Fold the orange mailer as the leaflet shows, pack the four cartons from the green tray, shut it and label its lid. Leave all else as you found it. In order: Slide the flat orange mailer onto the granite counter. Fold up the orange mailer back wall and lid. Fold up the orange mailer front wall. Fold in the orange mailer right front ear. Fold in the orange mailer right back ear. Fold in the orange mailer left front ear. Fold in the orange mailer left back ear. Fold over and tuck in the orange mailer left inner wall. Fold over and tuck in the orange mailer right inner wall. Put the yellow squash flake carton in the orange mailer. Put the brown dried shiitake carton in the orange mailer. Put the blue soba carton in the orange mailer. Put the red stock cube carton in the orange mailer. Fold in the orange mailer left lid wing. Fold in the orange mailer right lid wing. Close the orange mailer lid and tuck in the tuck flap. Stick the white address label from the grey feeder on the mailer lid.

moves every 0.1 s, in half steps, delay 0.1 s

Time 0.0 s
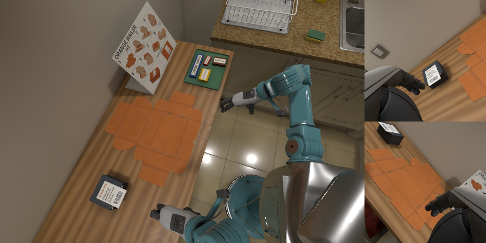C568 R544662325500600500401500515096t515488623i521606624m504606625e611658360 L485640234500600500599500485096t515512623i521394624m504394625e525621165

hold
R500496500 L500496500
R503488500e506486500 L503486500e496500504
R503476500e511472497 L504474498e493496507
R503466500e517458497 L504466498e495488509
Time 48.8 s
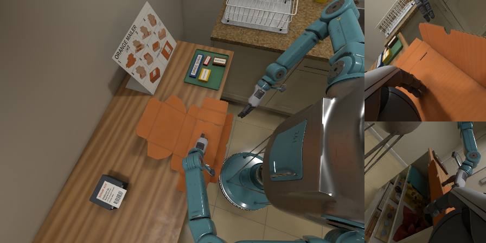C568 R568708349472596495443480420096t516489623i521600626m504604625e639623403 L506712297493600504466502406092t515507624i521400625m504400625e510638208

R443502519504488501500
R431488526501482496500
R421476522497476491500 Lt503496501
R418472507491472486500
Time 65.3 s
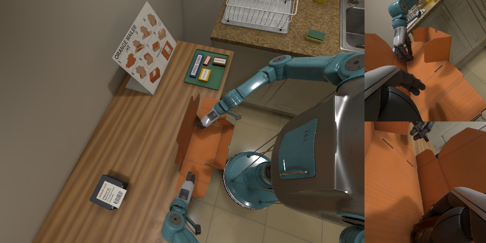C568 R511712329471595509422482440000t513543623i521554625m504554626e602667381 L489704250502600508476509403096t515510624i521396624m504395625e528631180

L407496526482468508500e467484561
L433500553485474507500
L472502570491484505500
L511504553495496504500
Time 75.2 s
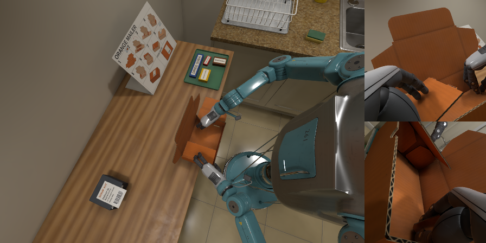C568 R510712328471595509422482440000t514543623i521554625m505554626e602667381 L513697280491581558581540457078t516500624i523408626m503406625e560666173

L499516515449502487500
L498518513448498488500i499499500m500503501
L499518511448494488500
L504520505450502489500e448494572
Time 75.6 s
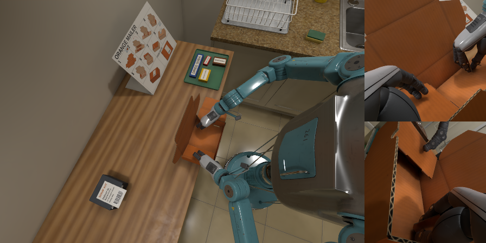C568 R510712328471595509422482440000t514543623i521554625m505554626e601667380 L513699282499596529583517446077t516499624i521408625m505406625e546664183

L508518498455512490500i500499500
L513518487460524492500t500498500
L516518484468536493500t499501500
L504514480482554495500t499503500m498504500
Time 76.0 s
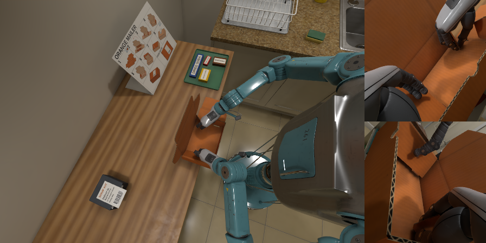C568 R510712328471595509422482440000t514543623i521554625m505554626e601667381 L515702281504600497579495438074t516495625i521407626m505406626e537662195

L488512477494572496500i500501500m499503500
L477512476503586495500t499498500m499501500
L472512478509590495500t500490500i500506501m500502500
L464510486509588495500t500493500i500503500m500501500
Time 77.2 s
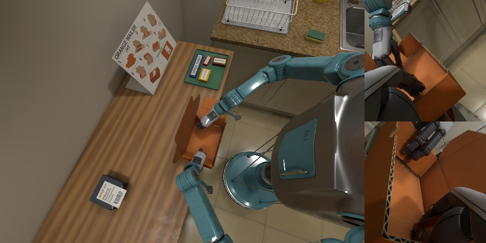C568 R510712328471595509422482440000t514543623i521554625m505554626e601667381 L504706277498600494467494406059t516487625i522413626m504412625e527650197

L496504508t500497499i499506500m500504500
L496504508t500497500i500506500m500504500
L496502508t500497500i500505500m500504500
L498502507t500496500i500505500m500504500
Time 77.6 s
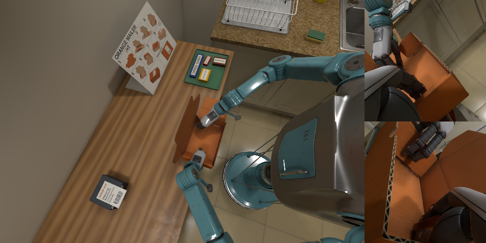C568 R510712328471595509422482440000t514543623i521554625m505554626e601667381 L504706279498600494467494406051t516483624i521417626m504416625e527650198

L498502507498500501500t500496499i500505499m500504499
Rt509534481m500481488 L497504505t500496499i500506499
L496504506t500496500m500503500
L496506506t500497500i499505500m500503500
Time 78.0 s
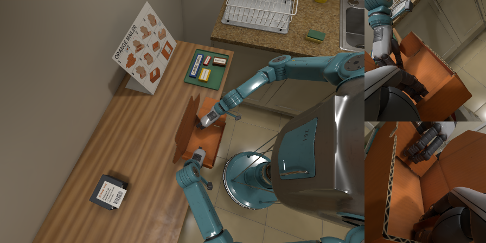C568 R510712328471595509422482440000t514543623i521554625m505554626e601667381 L504707280498600494467493406042t516478624i522422625m504420625e527650200

L496508506504498499500m500503500
L497508503t500497500i499505500m500503500
Lm500503500
Lt500497500i500504500
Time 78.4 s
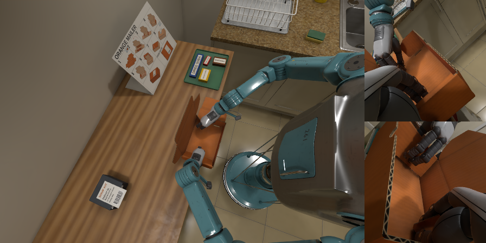C568 R510712328471595509422482440000t514543623i521554625m505554626e601667381 L503707281498600495468495406036t516475624i521425625m504424625e527651200

Lt500497500i500504500m500503500
Li500505500
Lt500497499i500505499m500503500
Lt500496499i500505499m500503500
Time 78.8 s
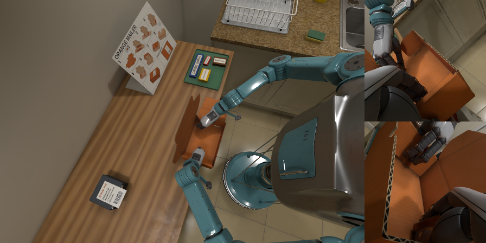C568 R510712328471595509422482440000t514543623i521554625m505554626e601667381 L503708281498600495468495406030t516472624i521428625m504426625e527651200

Lt500494499i500506499m500503500
Lm500503499
Lt500492498i500506499m500503499
Lt500491498i499507499m500503499
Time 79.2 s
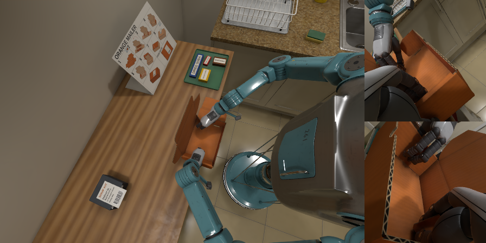C568 R510712328471595509422482440000t514543623i521554625m505554626e601667381 L503708281498600495468495406026t516471624i521431625m504429625e527651200

Lt501490498m500503500
L499504503504500499500t501489497i500507498m500503499
L496506501510500497500t501488496i500508498m500504499
L497504499513502496500t501486496i500508498
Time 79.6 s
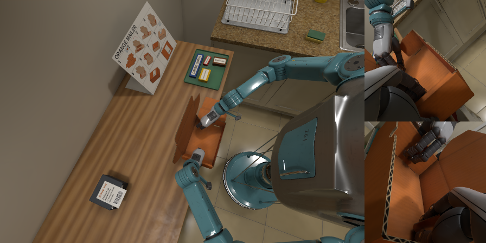C568 R510712328471595509422482440000t514543623i521554625m505554626e601667381 L503708281498600496468496405022t516470624i521433625m504432624e527651200

L497504497515502493500t501486496i499509498
L497502497516500493500t501485496i499510498m500504500
L496502495517500494500t501485495i499511497m500505499
L496502495517500494500t501484495
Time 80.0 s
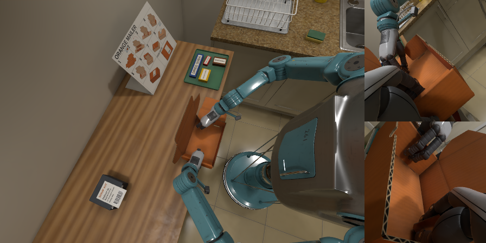C568 R510712328471595509422482440000t514543623i521554625m505554626e601667381 L503708281502600506467506406020t516468623i521433625m504432625e529653198

L496502495517500494500t501483495i500513497m500506498
L496500495517500494500t501483495i500514496m500507498
L496500495515498495500t501483494m500508497
L497500497510498497500t501483494i499516495
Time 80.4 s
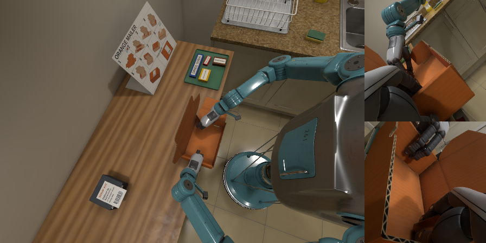C568 R510712328471595509422482440000t514543623i521554625m505554626e601667381 L502708280506598518467519407018t516465623i521433626m504432625e532656195

L497500499506500498500
Lt501482493i499517494m500509496
Lt502480492i499519493m500511496
Lt502479492
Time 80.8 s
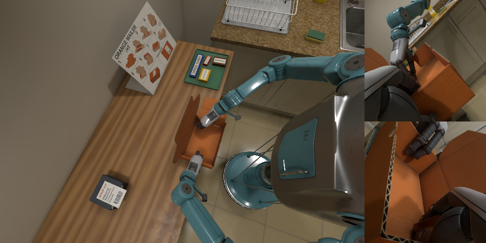C568 R510712328471595509422482440000t514543623i521554625m505554626e601667381 L502708280508597522468524408016t516464623i521434625m504433625e533657194

hold
Lt502478491i500515494
L499498503504500499500t502477490i500515494m500507497
L499498503510500497500t502477490
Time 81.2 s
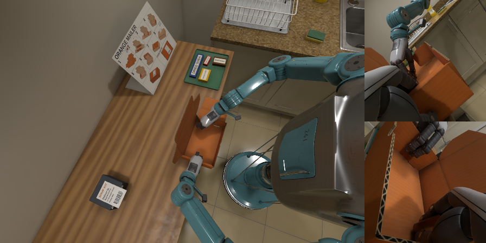C568 R510712328471595509422482440000t514543623i521554625m505554626e601667381 L502708279507597522468523408005t516461622i520441623m504440623e533657194

L499498503516500493500i499514495m501506498
L499498503520500491500t502476489i499516494m501507498
Rt507523490i498481491m500487493 L499496503521500493500t502475488i499517493
R503518501t502506498i500495498m500497498 L499496504513500496500t502474487i500518492m500508496
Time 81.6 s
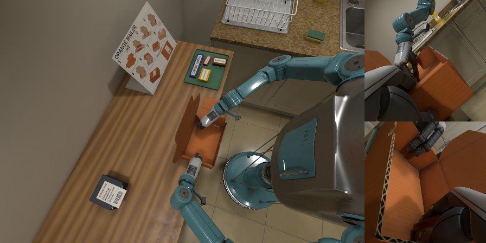C568 R510712328471595509422482440000t514543623i521554625m505554626e601667381 L502708279511594531469533411004t516460622i520441624m505440624e534659194

R504516501t500499500i499501500m500501500 L500498506502500499500
R504510501t500499500i499501500m500501500 L503498510485500505500t503473486i499519491m500509495
R503506503501500496500t500498500i499501500m500501500 L504498513473502509500e478472505
R501500502t501497500i500502499m500502499 L504500513468502512500t503472485i499520491m500510495
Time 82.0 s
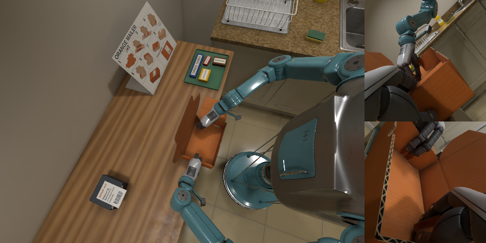C568 R511712328472596509422482440000t513542623i521557626m505556626e601667381 L502708279511594531469533411004t516459622i521441624m504440624e535659194

R502490499t502497500i500502499m500503499 L503502510468500512500t504471484i502521490
R505474496501496497500t502489501i500509500m500508500 L502504508468498511500t505468483i502523490m501512495
R512460498504492499500t501494501i500504500m500503500 L502506506471500509500
R520454502508478498500t501491500i500507500m499507500 L503510503481500506500t503467482i495520491
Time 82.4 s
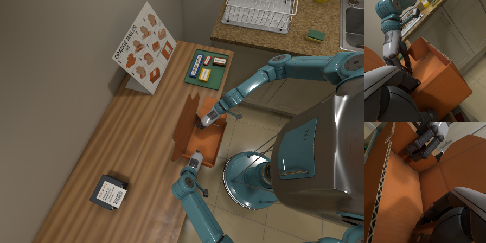C568 R511709328473596509422484440009t514536624i521561625m505560625e601665382 L502708280503600509468509406003t517460622i524443624m504441623e530653197

R525452505510466497500t500496500i500502500m499503500 L502516499490500503500
R525452511513456494500t500492500i500507500m499508500 L501520497t503465481m500509497
R525454513513454494500t500496500i500503500m500503500 L503522495t501476489i493514494m500506498
R522454510509464495500t500492500i500507500m500507500 L503524495t499494498i497504499m500501500
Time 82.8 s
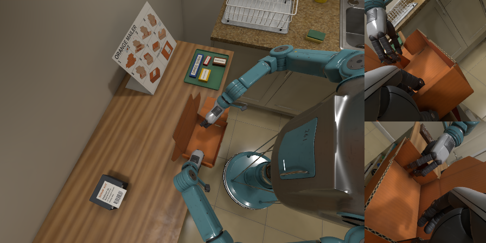C568 R516699329473596509437490423024t515528624i521567625m504567626e599657388 L502708281500600501468500405003t518462623i528445623m505443623e528652199

R516460505505476496500i500504500 Lt499500500i499499500m500499500
R507476502504488499500 L501522496t500501500i501499500m500499500
L501510496t500501500i500498500m500498500
L501498497t500502500i500498500m500498500
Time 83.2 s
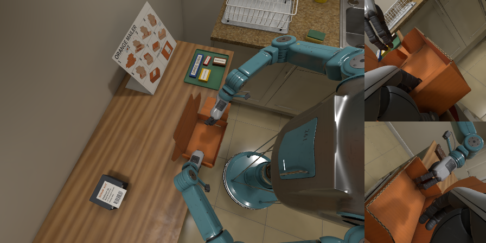C568 R520691331473596509453495412037t515521624i521573625m504573626e598650393 L502710281500600500467500405007t517463623i527442624m505441623e528652199

R500500500 L501494497t500510500i499492500m500492500
L500490500t499514500i498487500m500488501
L500492500t499511501i497491501m499491502
Lt499505501i497496501m499497502
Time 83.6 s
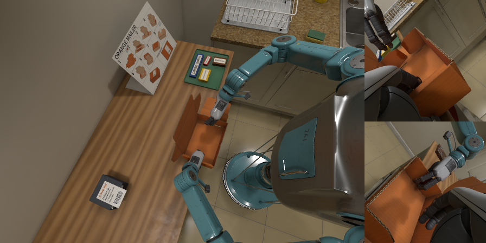C568 R520691330473596509453495412038t515520624i521573625m504574626e598650393 L502709280500600500467500405023t517472623i526434624m505433624e528652199

L500498500i497500501
Lm500501500
hold
Li499500500
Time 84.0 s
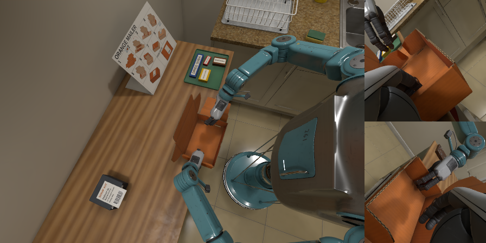C568 R520691331473596509453495412038t515520624i521573625m504574626e598650393 L502709280500600500467500405032t516477624i522430625m504430625e528652199

hold
hold
L501502497
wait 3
R524502534482516489500t500497500i500503500m500503499 L500460500504504499500
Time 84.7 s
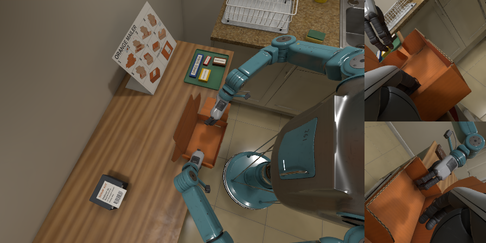C568 R520691330473596509453495412038t515520624i521573625m504574626e598650393 L502709280500600500467500405032t516477624i521430625m504430625e528652198

R548502569461532477500 L499424498510506497500
R561504585453540473500t501495500i500505500m500505500 L498416494521506493500
R561504585453540473500t501497500i500503500m500502500 L496436487532506488500
R559506584453540471500t500494500i500506500m500505500 L489466472539504483500
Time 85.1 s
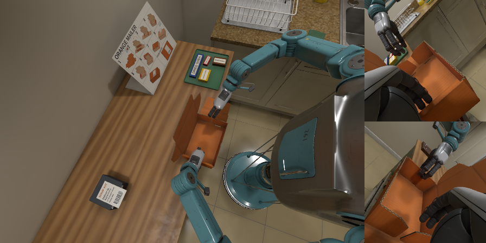C568 R529692341485599492436484424044t515517624i521576625m504577625e612647399 L502697280502600507464508407032t516477624i521430625m504430625e528649195

R558508582453540471500t500498500i500502500m500502500 L484494463539500483500e523518467
R558512574455542472500t500494500i500506500m500506500 L490516476524500490500
R559518565456542474500t500498500i500502500m500502500 L497528490510500497500
R555528552456544474500t500494500i500506500m500506500 L503532501
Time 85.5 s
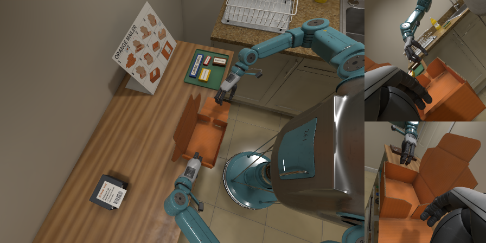C568 R541693357498592462414479453054t515513624i522581625m504581625e630640404 L500693275512594531465533412032t516477624i521430625m504430625e531652189

R552534538458546474500t500498500i500502500m500502500 L501532502
R551540528460546473500t500494500i500506500m500506500 L499536498
R548544524460548473500t500498500i500501500m500502500 L499544496
R545548523462546474500t500494500i500506500m500506500 L499542498m499500503
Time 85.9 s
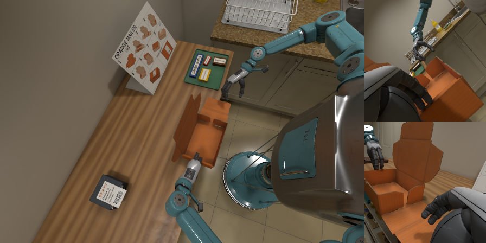C568 R553699364497577436401487490063t515508624i522586625m504586625e641635404 L501697275512593534465536414032t516477624i521430625m505429623e532654190

R542550518465542478500t500498500i499502500m500502500e536510488
R528556508474530483500t500496500i499504500m500504500e531538479 Lm499501504
R515564499484518488500i500502500e520562472 L501534497m499501505
R502564493492508494500e510564472 L501508497485500501500i500502500
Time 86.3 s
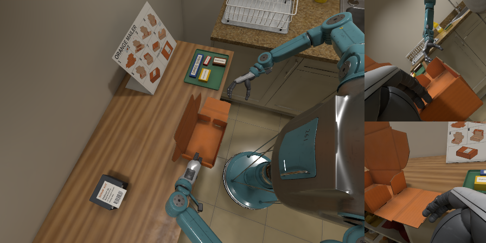C568 R562709368486561422402504520072t515504624i521591625m504591625e648638402 L500697275512593536465538414034t516477624i521429626m504428623e533654191

R494556489e502556474 L503478501480500502500t499502500i500499500m500499505
R493532492e499534484 L508460518479498507500
L513448540480498511500m500499500
L522462568475500514500t500507500i500493500m500494498
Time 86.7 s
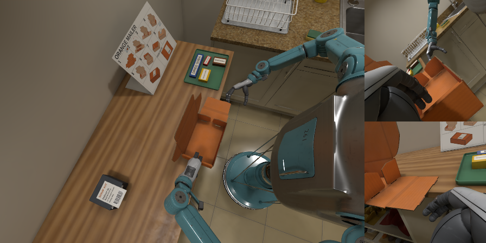C568 R561720366485558420403507523075t515502624i521592625m504592625e649649397 L501693276510596527465529411035t515478624i521428626m504427628e531651190

L528484594473500519500t500501500i500499500m500500498
L529512596475498519500t500505500i500495500m500495498
L523536579480498515500t500501500i500499500m500499499
L515566548488500508500t500507500i500493500m500493500
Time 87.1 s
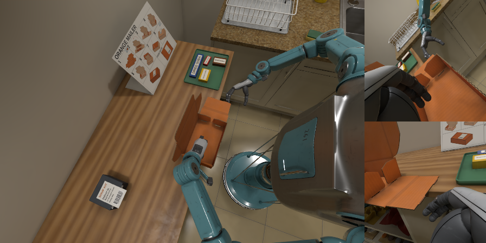C568 R561720366485559420403507523075t515502624i521592625m504592625e650649397 L506689292498600509463508407042t515482624i521424626m504425626e524646202

L507590521t500502500i500499500m500498500e511530528
L504596505501500502500t500506500i500494500m500494500
R500500500 L501584502t500510500i500491500m500491500
L501560502
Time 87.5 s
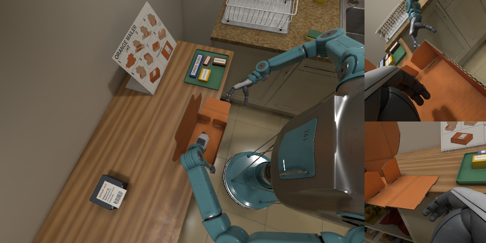C568 R561720366485559420403507523075t515502624i521592625m504592625e649649397 L507706299494600504463501407052t515486624i521420626m504420625e526652210

L500536500
L501524496t500502500
L500524494
L500524494499500498500i500499500
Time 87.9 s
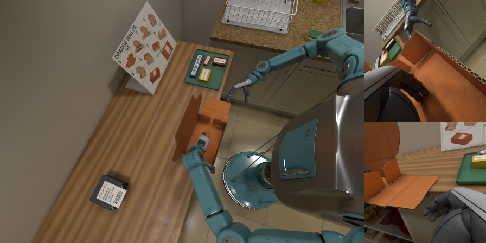C568 R562719366485559420403507523075t515502624i521592625m504592625e650649397 L508712300493600504463501407069t515496624i521412626m504411626e527654212

Li500498500
hold
Re505506496
Re515516487
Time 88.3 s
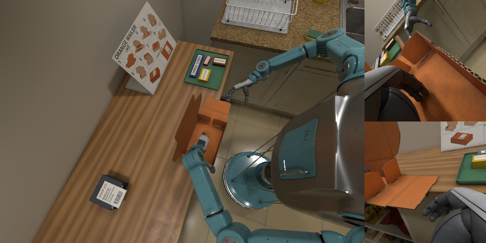C568 R562720366485559420403507523075t515502624i521592625m504592625e649649397 L508712300493600504463501407069t515496624i521412626m504411626e527654212

Re520526477
Re520532472 Li500497500
Re519536469
Re520538464
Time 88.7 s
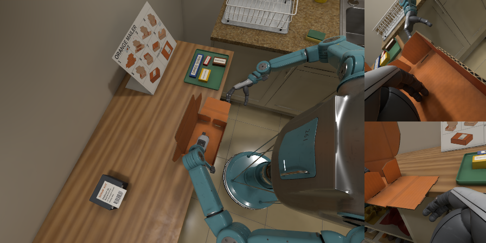C568 R562720366485559420403507523075t515502624i521592625m504592625e653654393 L508712300493600504463501407069t515496624i521412626m504411626e527654212

Re515538463
Li500496499
hold
hold
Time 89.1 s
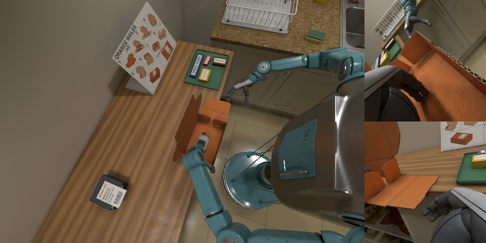C568 R562720366485559420403507523075t515502624i521592625m504592625e656661386 L508712300493600504463501407070t515496624i521410625m504411626e527655212

R484500476
R471500449499502498500 Lm500499500
R464498430
R465496423496500501500 Li500500501m501498500
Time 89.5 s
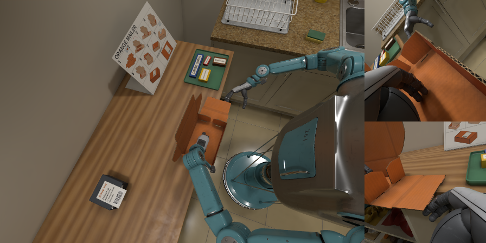C568 R558720359485558420403508524075t515502624i521592625m504592625e654662386 L508712300493600503463500407071t515496624i521409625m504411625e527654212

R464496421 Lt501499501
R465494425496502499500
R474474452499508490500e476484523 Li500501500m499500500
R484452476500512479500e485468532
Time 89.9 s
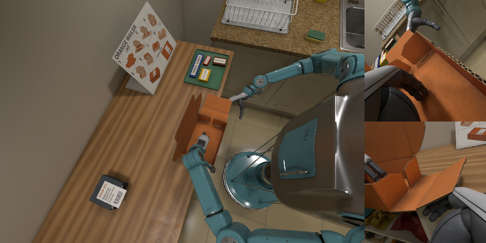C568 R552718343484556419403509525075t515502624i521592625m504592625e649664386 L508712300493600503463501407071t515496625i521409626m505410625e527654212

R485440486508512472500e487476523 Lt501493500i500504500m500503500
R481444487519510469500 Lt501485500i500509501m500505500
R476450485533510472500 Lt501481499i500512500m500506499
R477456476543510482500 Lt501484499i500511500
